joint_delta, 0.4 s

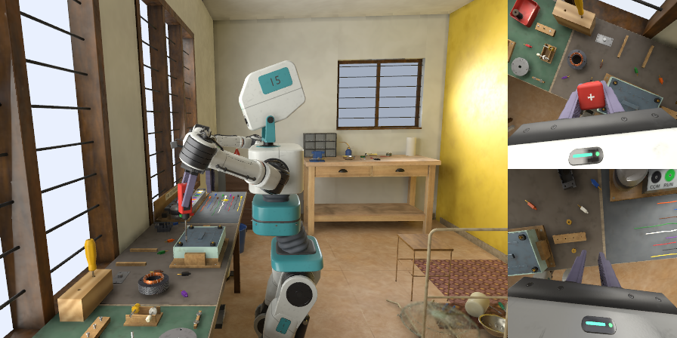R joints 122 72 -109 116 104 -96 57, 380 -341 202, 0 0 -100, -23 -97 0, 30. L joints 118 44 -88 126 103 -103 113, 377 193 273, 25 17 -95, 53 -85 0, 42. Torso joints 368. Base. Camera 43 1364 576, 6 -99 -15, -100 -6 -2

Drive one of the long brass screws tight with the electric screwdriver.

R501500501501501499501500 L539357512536592529750490 B500500500
